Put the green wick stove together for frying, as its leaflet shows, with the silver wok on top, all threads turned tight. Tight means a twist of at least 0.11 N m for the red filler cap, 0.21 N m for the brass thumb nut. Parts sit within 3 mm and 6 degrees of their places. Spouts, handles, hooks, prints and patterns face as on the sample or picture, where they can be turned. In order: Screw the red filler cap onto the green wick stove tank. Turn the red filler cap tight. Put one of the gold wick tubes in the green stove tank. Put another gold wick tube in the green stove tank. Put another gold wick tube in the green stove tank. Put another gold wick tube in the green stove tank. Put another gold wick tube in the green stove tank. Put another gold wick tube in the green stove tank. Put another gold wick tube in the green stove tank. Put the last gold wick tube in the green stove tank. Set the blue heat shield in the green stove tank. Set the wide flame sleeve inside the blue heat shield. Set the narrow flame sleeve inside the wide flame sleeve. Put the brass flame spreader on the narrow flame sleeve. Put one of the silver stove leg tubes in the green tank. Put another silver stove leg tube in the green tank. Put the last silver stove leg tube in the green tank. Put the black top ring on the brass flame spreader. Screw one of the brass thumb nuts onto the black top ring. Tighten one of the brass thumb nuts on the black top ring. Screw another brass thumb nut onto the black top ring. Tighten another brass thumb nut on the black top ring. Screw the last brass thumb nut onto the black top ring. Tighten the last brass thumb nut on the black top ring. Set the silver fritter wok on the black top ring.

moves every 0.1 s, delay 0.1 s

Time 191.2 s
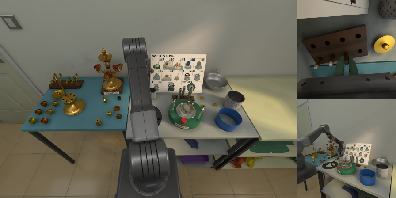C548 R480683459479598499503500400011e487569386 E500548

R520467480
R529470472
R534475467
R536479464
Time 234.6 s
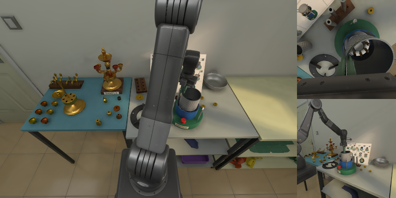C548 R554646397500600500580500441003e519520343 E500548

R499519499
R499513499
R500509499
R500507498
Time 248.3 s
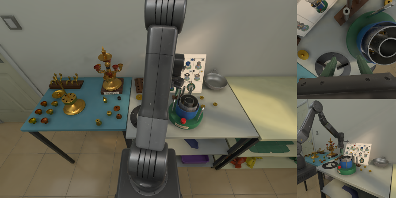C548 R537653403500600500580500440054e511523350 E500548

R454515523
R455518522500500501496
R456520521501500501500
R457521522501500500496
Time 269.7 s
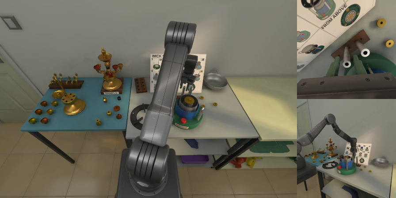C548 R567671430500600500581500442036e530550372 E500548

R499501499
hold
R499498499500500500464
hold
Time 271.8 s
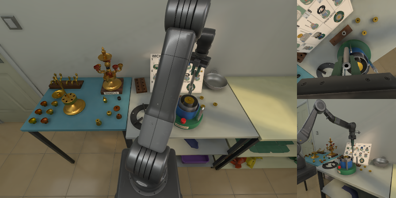C548 R573624415500600500581500441018e526524347 E500548

R502491490
R500504496
R500506499
hold
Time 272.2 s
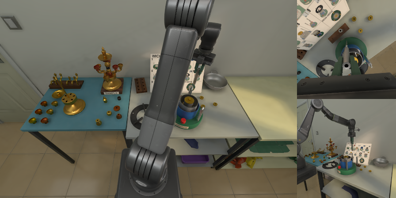C548 R574620411500600500580500440018e526521343 E500548

R499499499500500500500
hold
R499501499
R499507499
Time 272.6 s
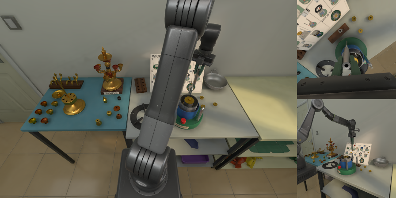C548 R574620411500600500580500440018e526521343 E500548

R498512499
R498512499
R499510498
R499508498
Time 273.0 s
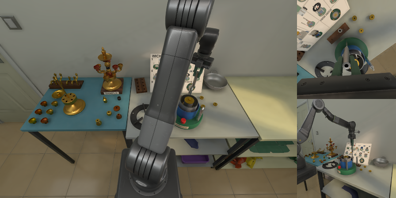C548 R574625411500600500580500440018e526522344 E500548

R499506499
R499503499
hold
hold
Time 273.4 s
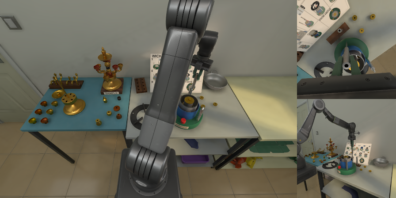C548 R574628411500600500580500440018e527523345 E500548

R499509499
R499521499
R499531500
R499535499
R499537499
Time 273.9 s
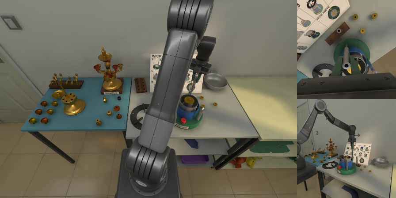C548 R574636411500600500580500440018e529526349 E500548

R499536499
R499535499
R499532499
R499524499
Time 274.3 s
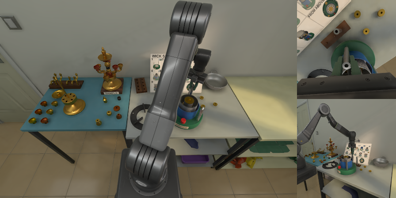C548 R574653411500600500580500440018e532533356 E500548

R499514499500500500510
R499506499
hold
hold
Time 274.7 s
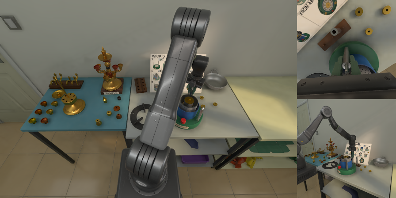C548 R574660411500600500580500440024e533536359 E500548

R500497499
R500487499
R499475499
R499466499
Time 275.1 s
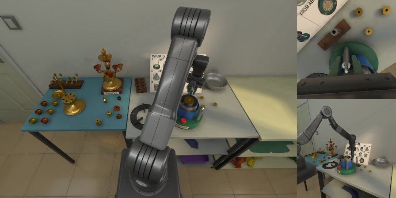C548 R574659411500600500580500440028e533536358 E500548

R499465501500500499508
R502475509
R505488520500499500500
R509506530
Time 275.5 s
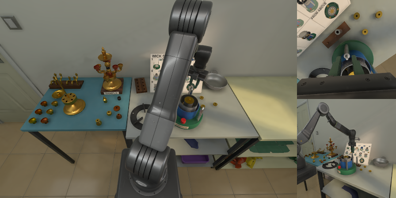C548 R575645413501600500580500440028e530530354 E500548

R510519535
R509525530
R506523521
R503518510501499500500
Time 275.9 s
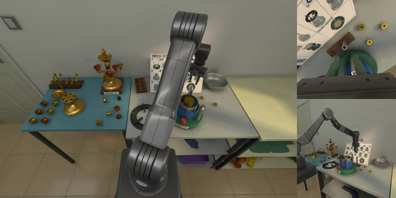C548 R579652426500600499581500441036e534542363 E500548

R500512503
R499506499
hold
R499499499
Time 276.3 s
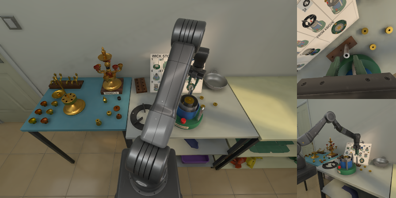C548 R580658429500600500581500442036e535546367 E500548

hold
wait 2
R499509499
R499519499
R499526499
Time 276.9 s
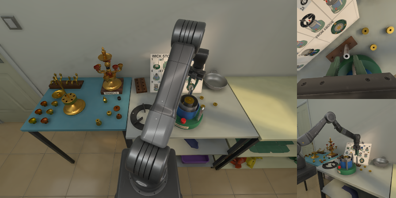C548 R580661429500600500581500442036e536547368 E500548

R499526499
R499520498
R499512499
R499505499
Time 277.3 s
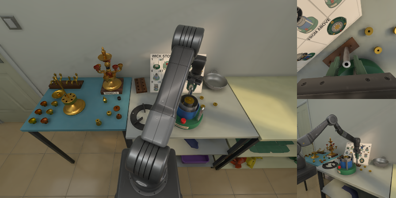C548 R580671429500600500581500442036e537553371 E500548

R499501499
hold
R499499499500500500464
hold
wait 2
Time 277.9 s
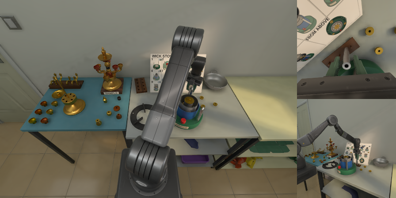C548 R580672429500600500581500442036e537554372 E500548

hold
hold
hold
hold
R499491499
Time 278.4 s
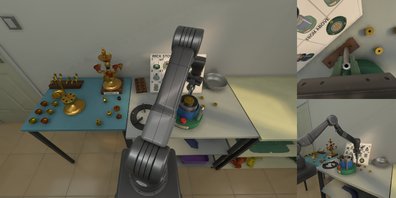C548 R579672429500600500581500442017e537554372 E500548

R499477499
R496464495
R490458489
R484457482
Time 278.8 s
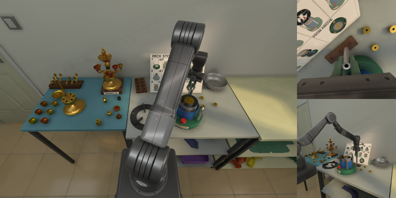C548 R578661428500600500581500442017e536548368 E500548

R479458476
R476459472500501500500
R475460471
R474462470
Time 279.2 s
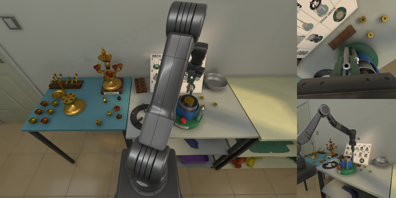C548 R570643418500600501581500441017e529532356 E500548

R473464468
R471466467
R470468466
R469471464
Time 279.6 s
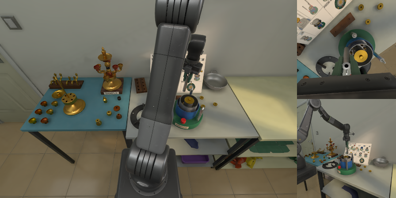C548 R558628404500600501581500441017e519518340 E500548

R468474463
R470480465499501500500
R474487469
R482497478
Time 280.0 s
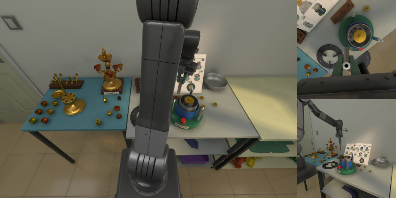C548 R545618389501600500580500440017e511509322 E500548

R491506490
R498508498
R500504500
hold
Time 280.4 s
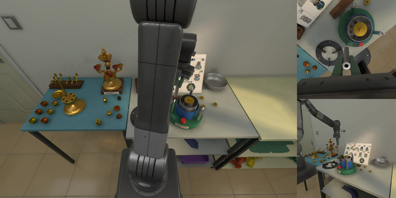C548 R541620385500600500580500440017e508507317 E500548

hold
hold
R499507499
R499514499501500500500
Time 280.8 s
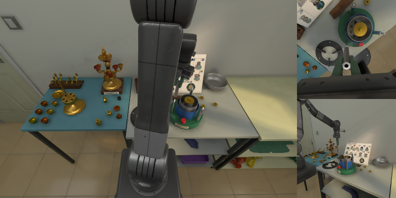C548 R541620385500600500580500440017e508507318 E500548

R499514499
R500510499
R500508499
R500507499
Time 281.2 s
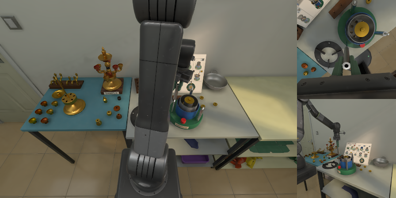C548 R541626385500600501580500440017e509508321 E500548

hold
R499500499
hold
hold
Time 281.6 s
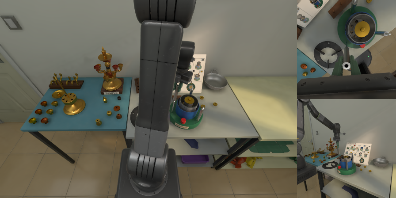C548 R541628385500600501580500440017e509509322 E500548

R500510499
R500522499
R500531500
R499535500
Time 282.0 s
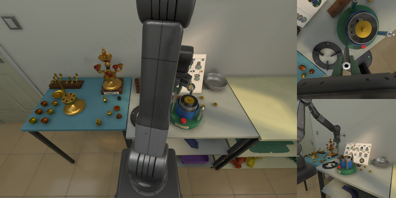C548 R541634385500600501580500440017e510510325 E500548

R499537499
R500537499
R500536499
R499532499
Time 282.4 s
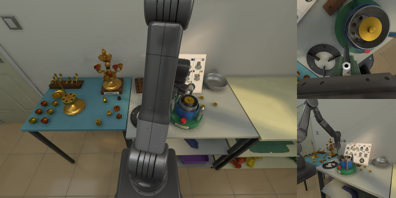C548 R541651385500600500580500440017e513515337 E500548

R499524499
R499515499500500500511
R499506499
hold
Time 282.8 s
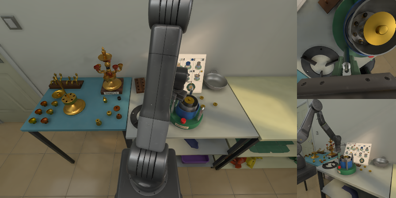C548 R541660385500600500580500440017e515521346 E500548

hold
hold
hold
R500498499
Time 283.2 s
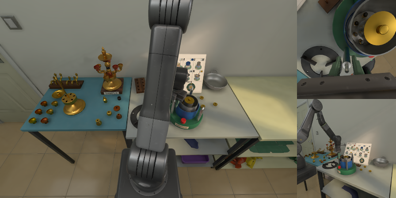C548 R541660385500600500580500440028e515521347 E500548

R500488499
R500476499
R500467499
R497465498500500500503
